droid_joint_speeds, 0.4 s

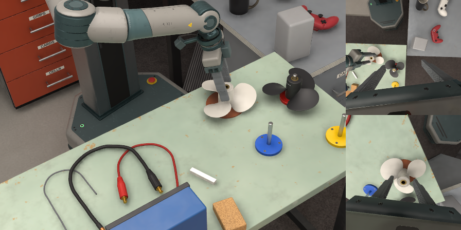R joints 100 27 -106 101 88 -65 35, 646 -67 870, 18 15 -97, -64 77 0, 70. L joints 121 30 -102 81 115 -98 50, 646 190 1134, 0 0 -100, 0 100 0, 128. Torso joints 627. Camera 1471 -934 1986, -55 44 -71, 67 74 -6

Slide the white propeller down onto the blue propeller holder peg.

[0.00, 0.00, 0.00, 0.00, 0.01, -0.01, 0.00, 0.73, 0.00, 0.00, 0.00, 0.00, 0.00, 0.00, 0.00, 0.00, 0.000]
